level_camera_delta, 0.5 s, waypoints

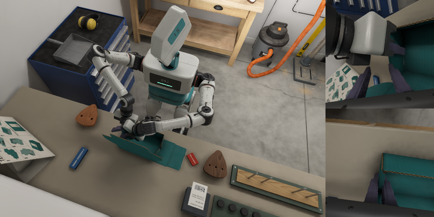R -198 1129 501, -14 93 -34, 93 0 -37, 9. L -222 1044 473, -70 69 21, 63 73 -26, 52. Base. Camera 1151, 2 85 52, 100 -3 0

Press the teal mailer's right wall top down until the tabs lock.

R500506500500500500499 L500539499500500497504 B500500500
